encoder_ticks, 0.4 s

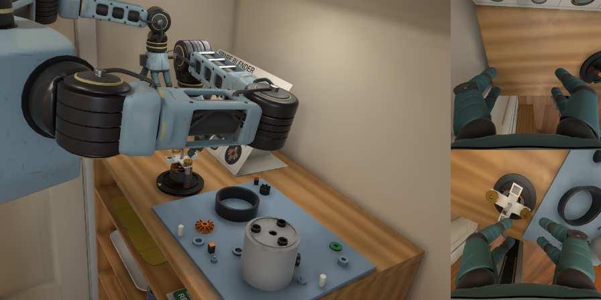R joints 83 26 -83 101 -95 95 -26, 441 -47 141, 0 0 -100, 17 -98 0, 41, tips 18 -29 131, 19 28 131, -19 27 131, -19 -27 131. L joints 105 34 -112 68 -73 82 -77, 584 234 161, 0 0 -100, -31 -95 1, 91, tips 18 53 131, 19 -54 131, -19 -53 131, -19 53 131. Torso joints 758. Base. Camera -208 -672 577, 71 55 -44, 65 -75 10
2991,2345,1107,3193,961,3130,1751,41,18,-29,131,19,28,131,-19,27,131,-19,-27,131,3239,2430,771,2821,1216,2979,1169,91,18,53,131,19,-54,131,-19,-53,131,-19,53,131,758,0,0,2048

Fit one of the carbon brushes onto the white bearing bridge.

2987,2350,1109,3080,950,3119,1816,41,18,-29,131,19,29,131,-19,28,131,-19,-28,131,3238,2429,771,2819,1217,2979,1168,91,18,53,131,19,-54,131,-19,-53,132,-19,53,132,758,0,0,2048
